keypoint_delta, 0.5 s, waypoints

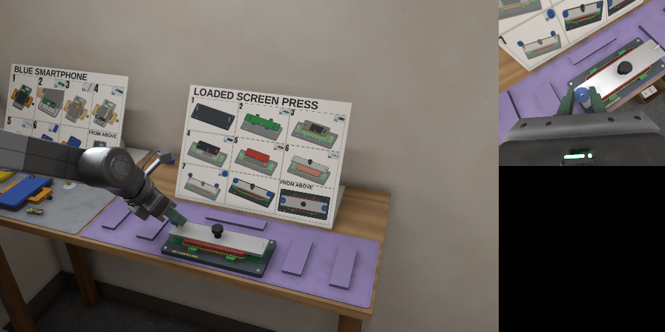R -182 608 782, 43 82 37, 65 0 -76, 29. Base. Camera 677, -1 52 85, 100 3 0

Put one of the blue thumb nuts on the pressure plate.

R498503498518499480481499522 B500500500
